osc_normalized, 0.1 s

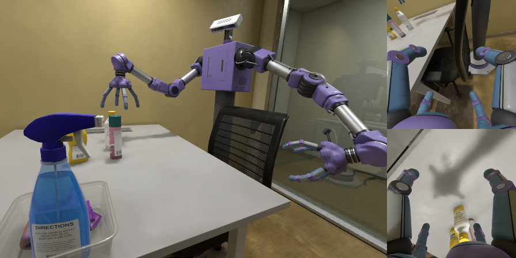R 705 -203 234, 0 0 -100, -3 100 0, 195, tips 0 -110 179, 109 0 179, 0 109 179, -109 0 179. L 171 671 66, 22 -87 -44, -82 -41 40, 160, tips 0 90 179, 90 0 179, 0 -90 179, -90 0 179. Camera 981 1061 353, -55 -81 -20, -84 55 6

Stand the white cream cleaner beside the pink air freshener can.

[0.000, 0.000, 0.000, 0.000, 0.000, 0.000, -1.00, 0.000, 0.000, 0.000, 0.000, 0.000, 0.000, 0.000, 0.000, 0.000, 0.000, 0.000, 0.000, -0.061, -0.039, 0.006, -0.059, 0.028, 0.027, -0.64, 0.000, 0.000, 0.000, 0.000, 0.000, 0.000, 0.000, 0.000, 0.000, 0.000, 0.000, 0.000]
